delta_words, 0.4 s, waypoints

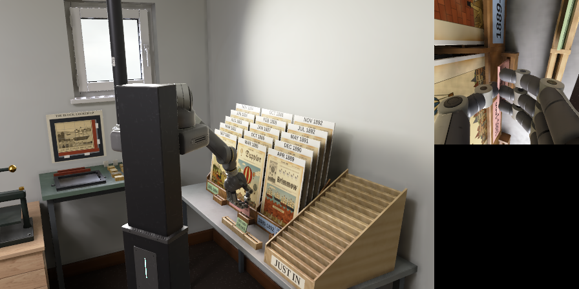R 107 726 1771, 27 95 13, -85 30 -43, 0, tips 0 -23 175, 30 -3 169, 0 -3 168, -30 -3 169. Base. Camera 820, -1 23 97, 100 3 0

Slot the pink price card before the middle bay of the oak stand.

R right 2 down 11 near 2 tipaway 0t500528487i500486490m500486490r500486490 B500500500
